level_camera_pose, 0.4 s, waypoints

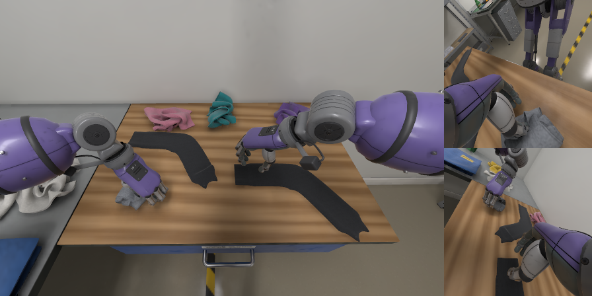R 83 388 270, -1 100 1, -87 -1 49, 35, tips 15 22 125, 21 71 125, 4 71 125, -13 72 121. L -217 464 217, -23 97 11, -87 -26 43, 40, tips 15 -17 124, 21 -72 125, 4 -72 125, -13 -72 121. Base. Head 0 50. Camera 1302, 0 77 64, 100 0 0
R521597318499600501413499549035t500500500i500500500m500500500r500500500 L446616304477597511413474543040t500500500i500500500m500500500r500500500 B500500500 E500500

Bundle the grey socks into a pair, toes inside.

R521597318499600501413499550035 L446615304477597511413475542036t500496500 B499500500 E500499
